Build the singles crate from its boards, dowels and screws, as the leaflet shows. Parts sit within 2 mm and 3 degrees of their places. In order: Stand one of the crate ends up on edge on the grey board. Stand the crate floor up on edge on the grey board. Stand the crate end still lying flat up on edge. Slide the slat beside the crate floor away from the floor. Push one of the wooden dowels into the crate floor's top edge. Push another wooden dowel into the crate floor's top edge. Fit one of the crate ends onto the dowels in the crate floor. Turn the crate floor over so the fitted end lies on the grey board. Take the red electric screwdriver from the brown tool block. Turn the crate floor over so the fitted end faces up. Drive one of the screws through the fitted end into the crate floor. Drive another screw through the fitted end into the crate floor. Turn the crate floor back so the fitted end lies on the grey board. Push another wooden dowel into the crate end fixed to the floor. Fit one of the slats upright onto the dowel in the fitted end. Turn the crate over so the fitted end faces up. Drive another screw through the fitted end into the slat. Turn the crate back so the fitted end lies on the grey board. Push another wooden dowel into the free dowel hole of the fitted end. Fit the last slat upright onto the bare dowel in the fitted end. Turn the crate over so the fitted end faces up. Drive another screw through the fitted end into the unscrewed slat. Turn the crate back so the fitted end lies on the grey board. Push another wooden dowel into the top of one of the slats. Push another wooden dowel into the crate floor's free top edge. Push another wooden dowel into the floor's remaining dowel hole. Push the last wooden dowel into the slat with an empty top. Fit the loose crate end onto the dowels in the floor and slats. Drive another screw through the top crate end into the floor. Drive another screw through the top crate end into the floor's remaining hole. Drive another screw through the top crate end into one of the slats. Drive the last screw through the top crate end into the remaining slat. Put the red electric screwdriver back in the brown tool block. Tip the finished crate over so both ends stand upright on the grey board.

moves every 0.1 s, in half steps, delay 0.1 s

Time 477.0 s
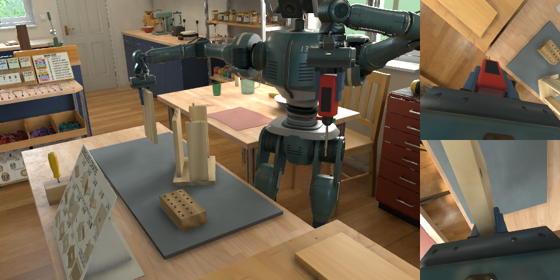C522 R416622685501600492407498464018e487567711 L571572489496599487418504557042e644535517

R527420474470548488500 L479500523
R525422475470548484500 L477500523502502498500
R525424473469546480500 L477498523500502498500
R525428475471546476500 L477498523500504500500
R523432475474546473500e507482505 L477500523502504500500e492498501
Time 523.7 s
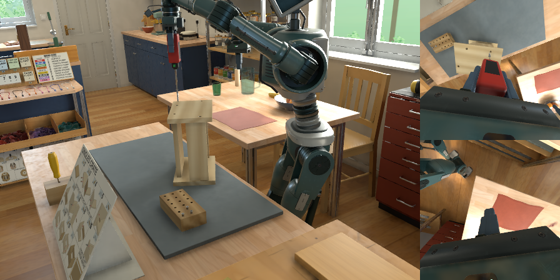C522 R531598737500600499413500549000e601560757 L460556625497600500512500599042e508522569

L500498500
hold
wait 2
L496502501
L492506501
L492510501
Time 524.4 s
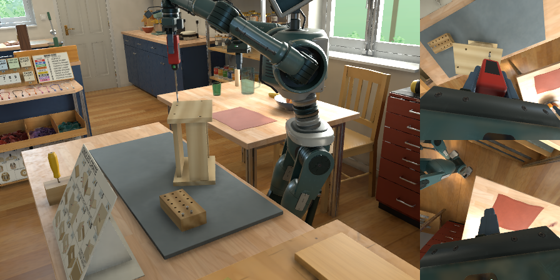C522 R531598737500600499413500549000e601560757 L459557625497600500512500599042e508523569

L494510501
L498514500
L500516500
L502518500
L502516500
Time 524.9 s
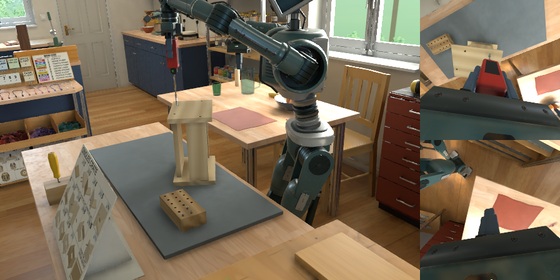C522 R531598737500600499413500549000e601560757 L458561625497600500512500599042e506524569

L500508500
hold
hold
hold
L502504500
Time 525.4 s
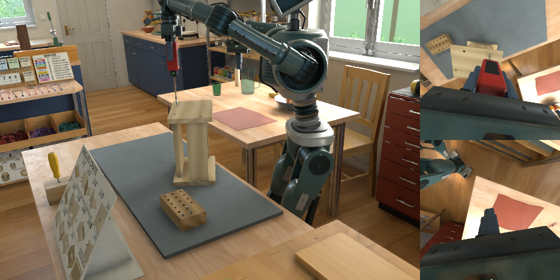C522 R531598737500600499413500549000e601560757 L458563625497600500512500599042e506525568

L502516500
L500524500
L500526500
L500526500
L498528498
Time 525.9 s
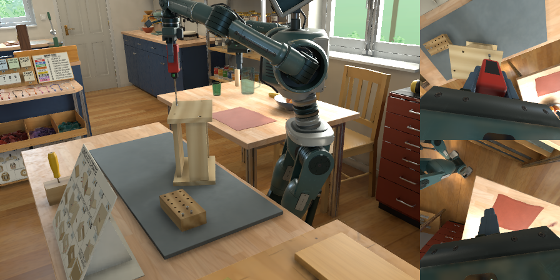C522 R531598737500600499413500549000e601560757 L459565625496600501511499599042e506526567

hold
hold
hold
L496528501
L496532501500502498500
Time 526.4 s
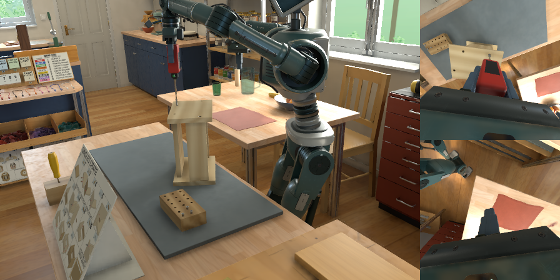C522 R531598737500600499413500549000e601560756 L458566625496600501510499599042e505526567

L496536501
L496538502
L496538502
L496540502
L496540501
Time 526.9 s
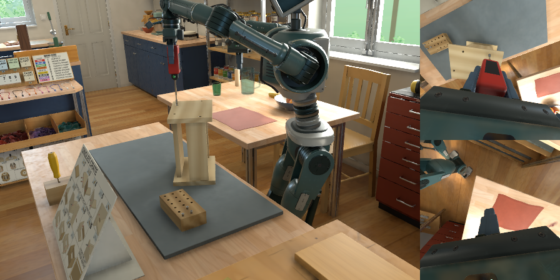C522 R531598737500600499413500549000e601560756 L459567625496600501510500600042e505526566

L494540501
L494540503
L494540503
L496542502
hold
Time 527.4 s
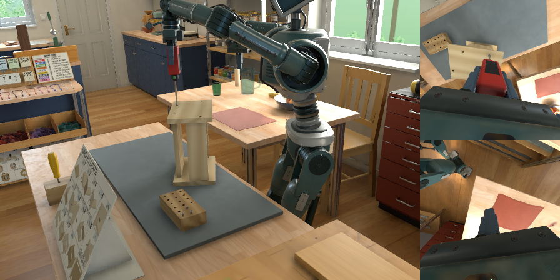C522 R531598737500600499413500549000e601560756 L459567625496600501509500600042e505526566

hold
L494540501
L494542503
hold
L496542502
